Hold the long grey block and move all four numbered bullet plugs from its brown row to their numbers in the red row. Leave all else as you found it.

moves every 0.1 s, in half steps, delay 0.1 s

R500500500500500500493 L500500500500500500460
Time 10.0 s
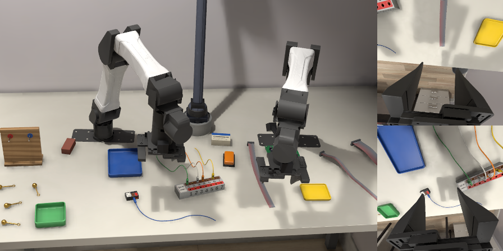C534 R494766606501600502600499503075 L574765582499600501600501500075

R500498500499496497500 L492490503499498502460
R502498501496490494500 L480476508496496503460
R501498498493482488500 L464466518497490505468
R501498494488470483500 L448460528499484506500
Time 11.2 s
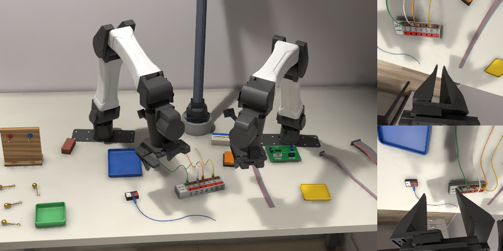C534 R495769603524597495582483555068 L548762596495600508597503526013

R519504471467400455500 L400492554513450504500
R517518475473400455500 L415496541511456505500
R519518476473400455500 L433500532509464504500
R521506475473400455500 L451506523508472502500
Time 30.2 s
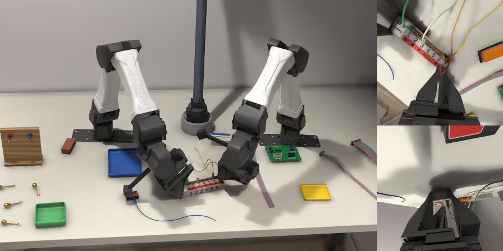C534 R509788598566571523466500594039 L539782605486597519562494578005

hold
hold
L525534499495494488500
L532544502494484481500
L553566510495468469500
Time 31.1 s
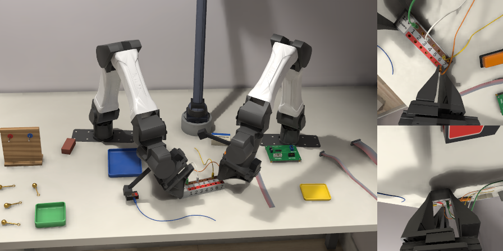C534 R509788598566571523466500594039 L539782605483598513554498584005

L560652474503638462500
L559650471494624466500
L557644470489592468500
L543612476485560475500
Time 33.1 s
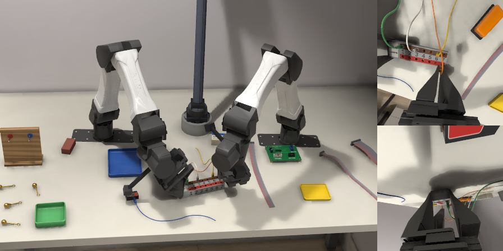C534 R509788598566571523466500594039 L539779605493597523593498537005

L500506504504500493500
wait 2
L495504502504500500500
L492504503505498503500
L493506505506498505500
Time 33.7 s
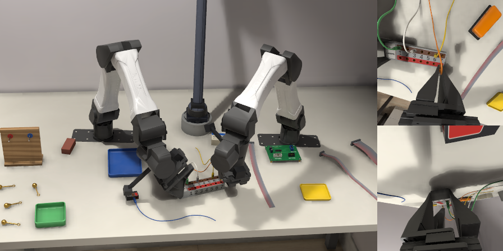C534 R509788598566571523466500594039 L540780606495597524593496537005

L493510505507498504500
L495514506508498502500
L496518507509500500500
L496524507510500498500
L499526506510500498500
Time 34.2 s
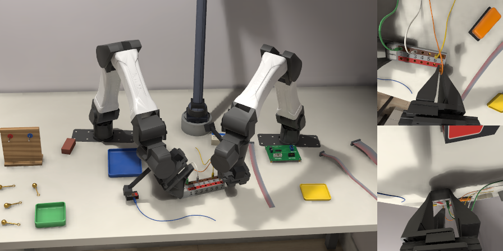C534 R509788598566571523466500594039 L539780606493597525593497537005

L499526506510500498500
L499522506
L499522506509500500500
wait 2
L505544498501510494500
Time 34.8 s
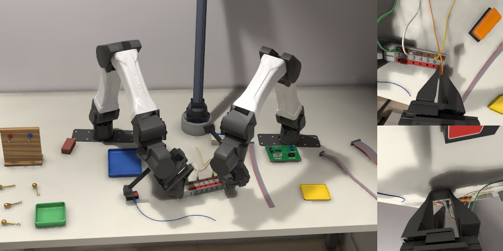C534 R509788598566571523466500594039 L539781607494596527593496537005

L510566489495522488500
L512592479490538484500
L519616469488544479500
L538636472485506468500
L559654480480452455500
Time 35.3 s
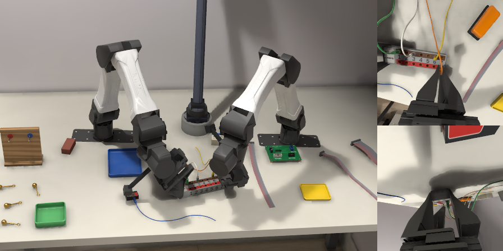C534 R509788598566571523466500594039 L539781606495596527595497531005

L578658496480404441500
L590656511484376432500
L590652513492390434500
L583640512500422440500
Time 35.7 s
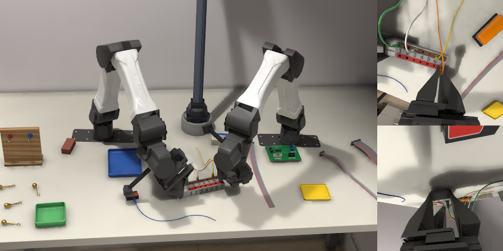C534 R509788598566571523466500594039 L540782607491597521584496553005

L558602500505452458500
L532564489505474476500
L512530484502486492500
L497506483501492503500
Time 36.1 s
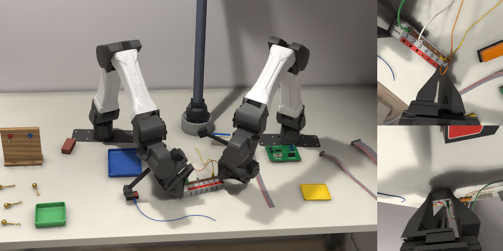C534 R509788598566571523466500594039 L540783607487597519563494577005

L493500488499494506500
L489492486498494508500
L489492486
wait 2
L507504477496498498500
L521514470495500491500
L527518468496502489500
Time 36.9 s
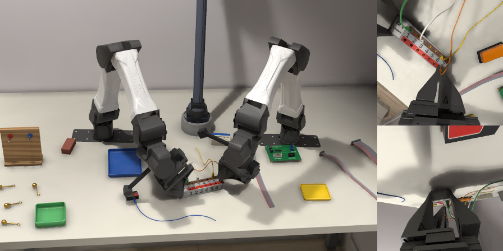C534 R509788598566571523466500594039 L539782606484597519562495578005

L527522468496502489500
L525526477496502489500
L524532483496502489500
L520530490495500488500
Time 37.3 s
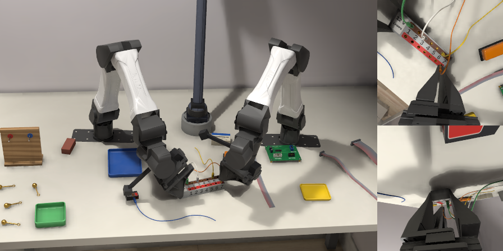C534 R509788598566571523467500594039 L540782605486597519562494578005

L517528497493498488500
L516528499
hold
L516526499
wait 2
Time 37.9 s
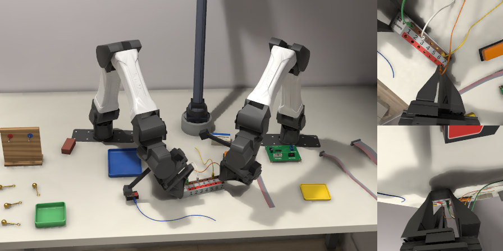C534 R509788598566571523467500594039 L540782605485597518562495578005

L518530504495494484500
L522536513494486479500
L543556521496470467500
L567578522500466455500
L577606511504506451500
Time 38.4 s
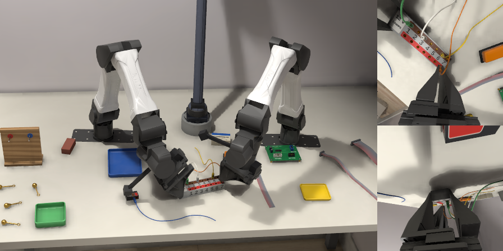C534 R510788598567571523467500594039 L540783606485598516559495581005

L580628495509562451500
L568634480508610457500
L556632467504640464500
L554628466495624469500
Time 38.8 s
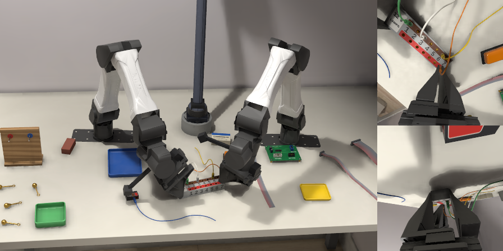C534 R510788598567571523467500594039 L540784605488598518563493577005

L552622467489594472500
L538596476486560480500
L522560486488536488500
L510530494492522494500
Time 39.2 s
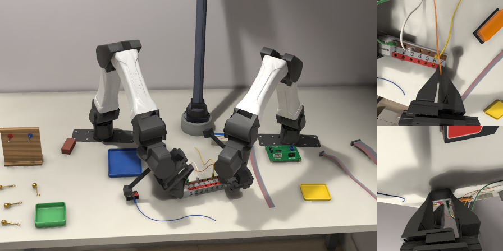C534 R509788598567571523467500594039 L540784605494597525590495543005

L503506499494516499500
L497494501496512503500
L495488502496510503500
L495488502
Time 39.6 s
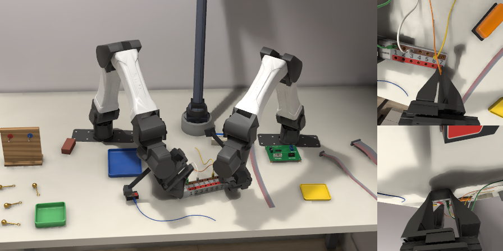C534 R510788598567571523467500594039 L540784606493597525592497539005

L495488502
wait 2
R487526518507500508500 L498496495496506500510
R497512514506500501514 L500502491496506500507
R500510513507500499500
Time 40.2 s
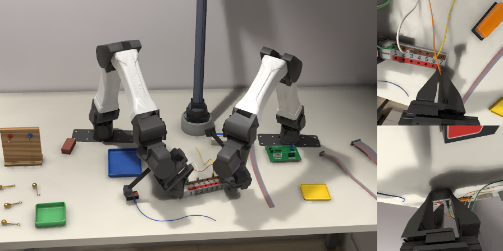C534 R510788598567571523467500594039 L540783606493597525592497538014

R500510513
hold
hold
hold
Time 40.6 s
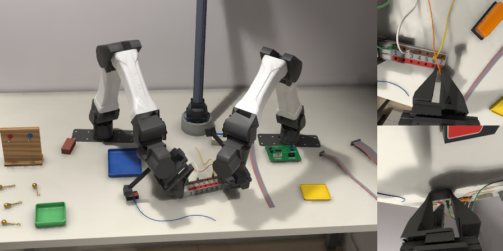C534 R510787598567570523467500594050 L540783606493597525593497538012

R499508511504500500500 L500498491
R494486499500500496500 L500480491496504500500
R484464488496500494500 L500458491493504501500
R464456482503502495500 L500428491
R448452479513510500500 L501408494491502500500
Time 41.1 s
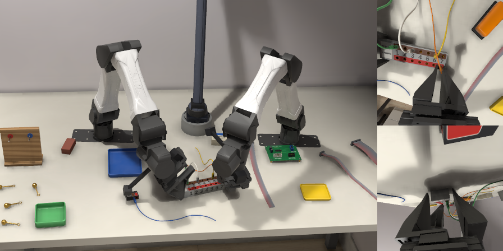C534 R509787598567571523467500594053 L540782605493597524593497538012

R446450474530526510500 L501406498480498490500
R457458479549542522500 L501416503464492482500
R470472492569554532500 L499438506448488470500
R480488508586564538460 L497460505434484461500
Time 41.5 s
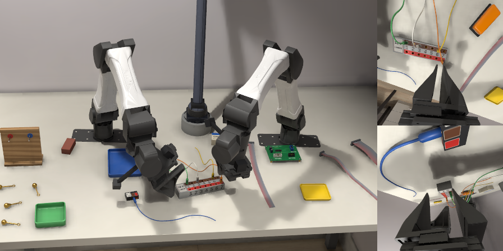C534 R502780592568571521477493597053 L540773604495598517592498538012

R489496519599570539460 L502482501426482455500
R496496522603574539461 L505500489423478453500
R501496521601574539500 L507510477421476457500
R506496519600574538500 L507516468425478463500
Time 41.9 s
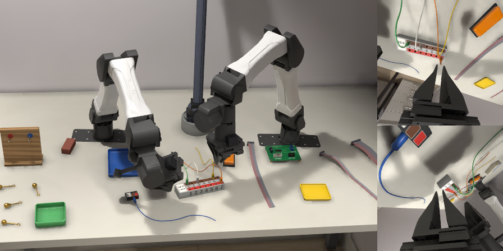C534 R502779591564571529507457590001 L538770608513599489591493541012

R509496518592570534500 L508538470439480470500
R510494516584564532500 L509558473457484479500
R509492513574558527500 L507560477
R508492511563548522500 L503552481481490493500
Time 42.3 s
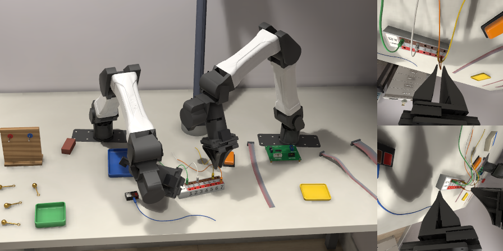C534 R503779592563569536538432563000 L539775607528590468587490548012

R507492508552538517500
R507494504540530513500 L495526488
hold
hold
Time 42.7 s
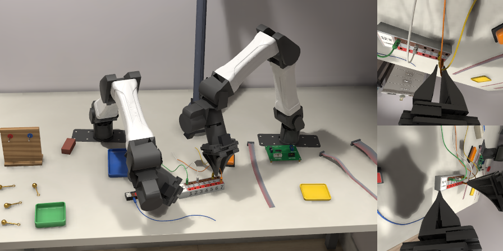C534 R504779593563567540552426542000 L539779605530588464586491551012

hold
hold
hold
R504502497508506497500
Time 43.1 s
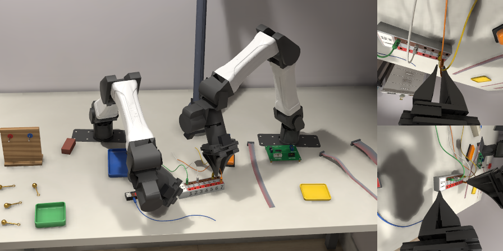C534 R504778593563567541555425537000 L539779605530588464586491551012

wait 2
R513496506504504495500 L493506501495500502500
R527490513500502496500 L487502505491500505500
R548490524 L483516512
R572492535501500494500 L478532518493500501500
R592488543499500493500 L479538516495500502500
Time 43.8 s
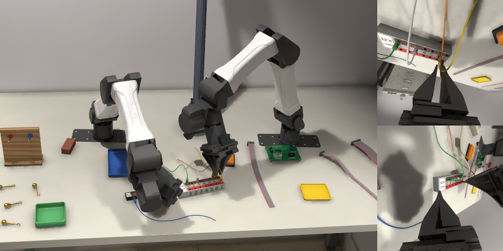C534 R505779594563566541555425536000 L539780606530588463586492551012

R605482545498502490500 L482536509
R598482537498504490500 L488534505
R581488526500506491500
R558508513504506493500
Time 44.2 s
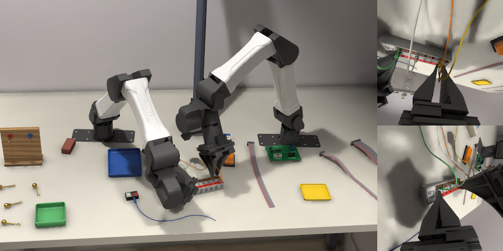C534 R516780602562565544555424536000 L537782608529588462586493550013

R537526507506506496500
R519536503504504500500
R504546500503502504500 L495520502498500499487
R496556500501500507500
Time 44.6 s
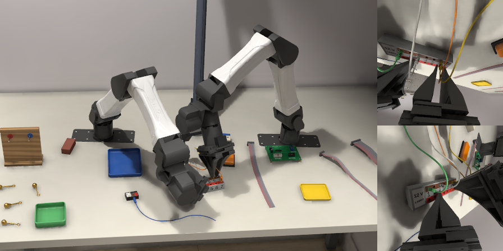C534 R523781603563565543554424535000 L537783607529588462586494550013

R491564500497498510500
R489560499
hold
hold
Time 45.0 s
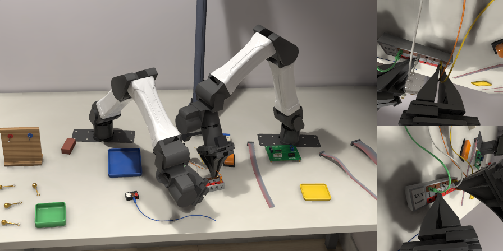C534 R523783603564564543554423535000 L537783607529588461586494550005

hold
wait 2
L498518504500500500510
L497516505501498498507
hold
